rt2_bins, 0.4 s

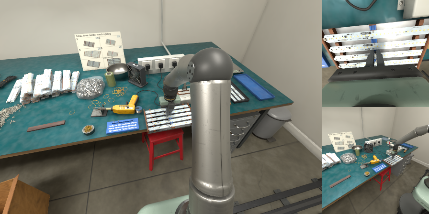R 561 -29 35, 1 1 -100, 2 -100 -1, 7. Base. Camera 13 133 641, 70 -14 -70, -20 -98 0

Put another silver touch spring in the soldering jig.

0 128 129 134 128 128 128 236 128 128 128
